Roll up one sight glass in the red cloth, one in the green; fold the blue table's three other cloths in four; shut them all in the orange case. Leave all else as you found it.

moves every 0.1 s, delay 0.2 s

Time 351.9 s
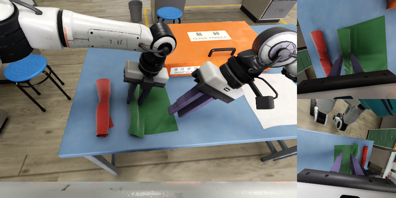C555 R520592304443582494418442493030e623551270 L486610326468595497594532509034e438528306 E500555

hold
L500500500500500500492
hold
hold
hold
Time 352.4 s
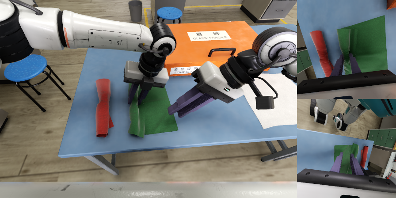C555 R520592304443582494418442493030e623551270 L486610326468595497594532509025e438528306 E500555

L499500500500500500492
hold
hold
hold
R499500501500500500503 L500500500500500498500
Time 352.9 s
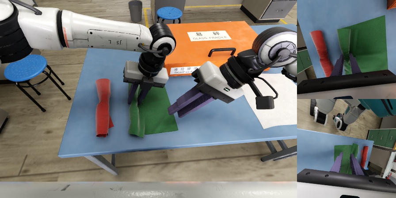C555 R520592304443582494418442493030e623551270 L486610326468595497594532509024e438528306 E500555

R498500502500500500505 L500500500500500496500
R497500504 L500499500501500493500
R497499505501500500507 L500499501501500489500
R495499507 L500498501501500486500
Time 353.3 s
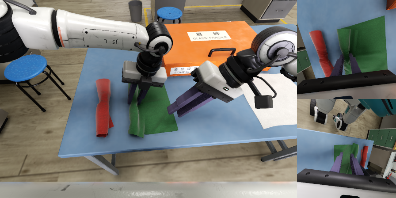C555 R519592305443582494419442493035e622551271 L486610326474596498596527509024e434528305 E500555

R494499508 L499498500501500484500
R493499508 L500498500501501483500
R492499508500500499503 L500497499501501483500
R490499508 L500497500501500483500
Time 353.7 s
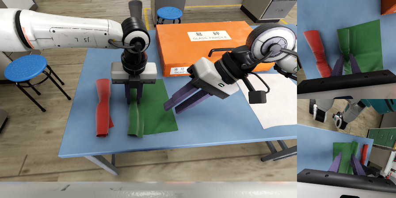C555 R517592307443582495419442493037e620552273 L486610326493600500599507509024e422528304 E500555

R488499507501500499500 L499498500501500483500
R488499508 L499498500501500483500
R489498508500500499503 L500497500501500482500
R488498508500500499500 L500497500501500483500
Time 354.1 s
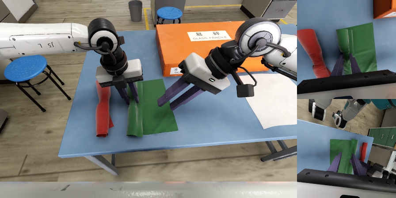C555 R513591311444583495418444493040e616552278 L485609326519598502598481508024e405532298 E500555

R487499507500500499500 L499497500501500483500
R486500506500500498500 L499496499501500483500
R484500506 L499496499501500483500
R482501506501501498500 L500497500501500483500
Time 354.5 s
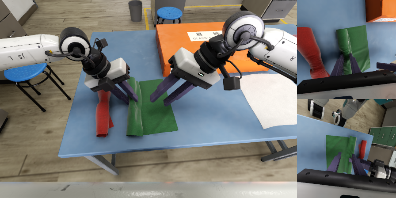C555 R508591314445584495417445493043e610552284 L485608326544590503589456508024e392538289 E500555

R481502506501501498503 L500498500501500483500
R480502506 L500497500502500483500
R480502505500500499500 L499496500502500484500
R482502505500500498500 L499497500501500486500
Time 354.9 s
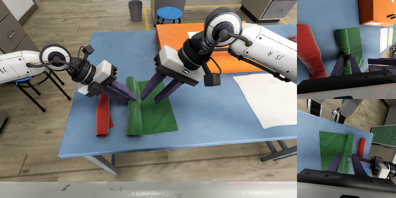C555 R500591317448585496415448493044e603552290 L485606326565575505575434507024e382545279 E500555

R485501504 L499498500501499488500
R489501503501500499500 L500498500501499491500
R494501501 L500498500501500494500
R497500500
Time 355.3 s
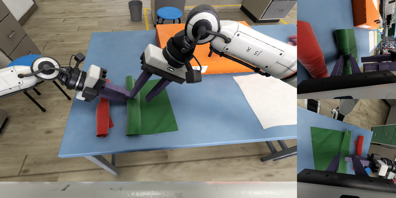C555 R492592318450586496414450493046e595552295 L485605326579561507560421506024e378550271 E500555

hold
hold
hold
hold
R500502500
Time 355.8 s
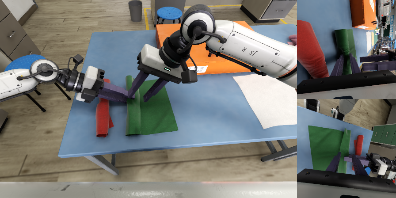C555 R491592319450587496414450492046e593552296 L485605326581558507558418505024e377552269 E500555

R499503500
R497505500
R496507500500500499500
R495510499
R494511499
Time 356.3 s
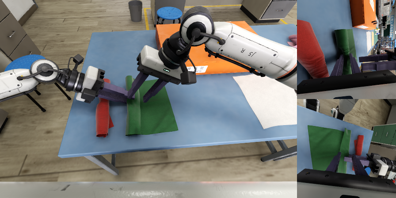C555 R490593319450587496414450492046e592553296 L485605326581558507558418505024e377552269 E500555

R493511499500500499500
R493512500
R494512500
R494512499499500499500
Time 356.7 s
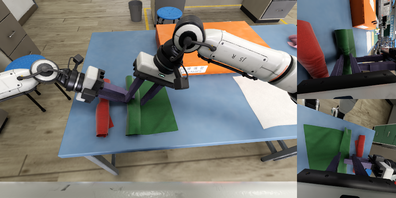C555 R488598318451587496413451492046e590554296 L485605326581558507558418505024e377552269 E500555

R493511499
R493511500
R495510500
R496509499500500499500
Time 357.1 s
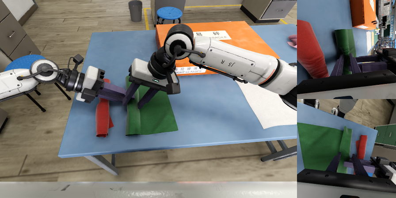C555 R485603318453588495412452493046e587556297 L485605326581558507558418505024e377552269 E500555

R497506499
R498503500
hold
hold
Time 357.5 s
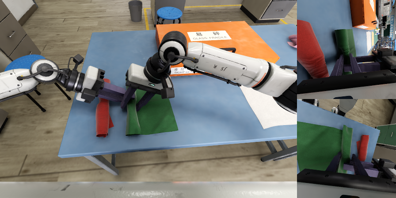C555 R483607318453588495412453493046e585558297 L485605326581558507558418505024e377552269 E500555

hold
R500500500500500500492
hold
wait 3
R500500500500500500492
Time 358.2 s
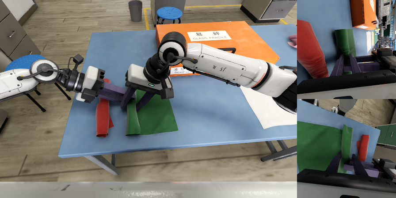C555 R483607318453588495412453493040e585558297 L485605326581558507558418505024e377552269 E500555

hold
R500500500500500500492
hold
R499499499500500500492
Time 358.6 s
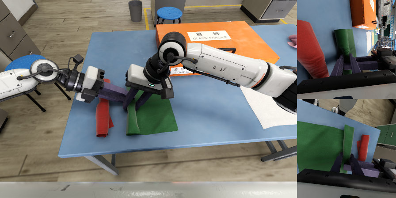C555 R483608318454588495412453493025e585558297 L485605326581558507558418505024e377552269 E500555

hold
hold
R499500500
hold
hold
hold
L501500500500500500516
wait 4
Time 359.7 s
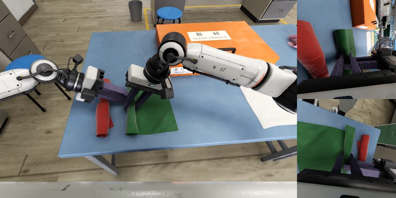C555 R483608318454588495412453493025e585558297 L485605326581558507558418505024e377552269 E500555

hold
hold
hold
hold
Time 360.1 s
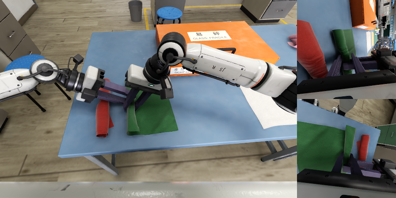C555 R483608318454588495412453493024e584558297 L485605326581558507558418505040e377552269 E500555

L498499499
L497498499
L495496499
L493495499
L490493499
L489492499499500499500
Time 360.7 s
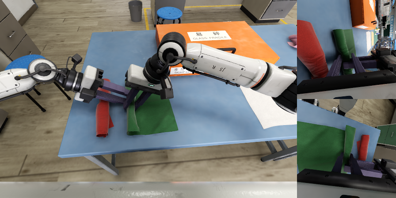C555 R483608318454588495412453493024e584558297 L483604325581558507558418505040e376551268 E500555

L490492499
L491494499
L494496499
L497497500
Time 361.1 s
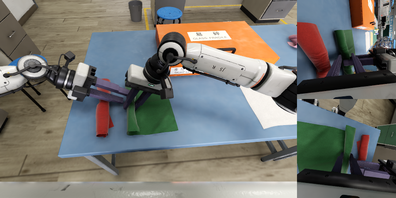C555 R483608318454588495412453493024e584558297 L479601325582557507557418506040e374550265 E500555

hold
hold
hold
R500499500500500502500 L499499500500500500503
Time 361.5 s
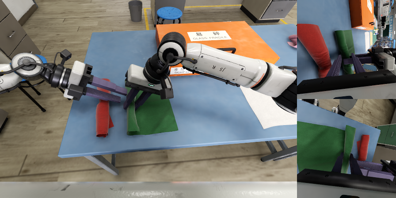C555 R483608318454588495412453493024e584558297 L477599325582557507557418505040e373549264 E500555

R500498500500500505500 L498498500
R499498500500500508500 L496496499
R499497500500500511500 L495495499
R498496499499500515500 L494493499501500499500
R498496500499500517500 L494492499
